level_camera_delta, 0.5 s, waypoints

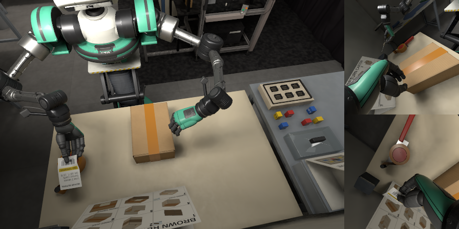R -376 682 215, 16 35 -92, -6 94 34, 0, tips 15 43 124, 20 53 125, 4 53 125, -12 49 122, -27 50 110. L 31 694 360, -13 99 0, 97 13 22, 12, tips 15 -33 124, 21 -61 125, 4 -61 126, -12 -61 122, -28 -63 109. Base. Camera 1711, 0 86 51, 100 0 0

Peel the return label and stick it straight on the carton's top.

R502495507499500500500t502515494i499491496m500495497r500500500l500500500 L502497507499500500501t500500500i500500500m500500500r500500500l500499500 B442527503
